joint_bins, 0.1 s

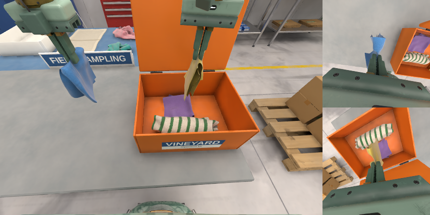R joints 139 23 -111 90 -87 105 -143, 484 -99 290, 0 0 -100, 17 98 0, 3. L joints 144 43 -120 98 -93 107 -168, 482 243 280, 0 -1 -100, 0 -100 1, 3. Torso joints 289. Base. Head 0 52. Camera 162 0 467, 62 0 -78, 0 -100 0

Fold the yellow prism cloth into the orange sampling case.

128 128 128 128 128 128 128 4 128 128 128 128 128 128 128 12 128 128 115 128 128 128
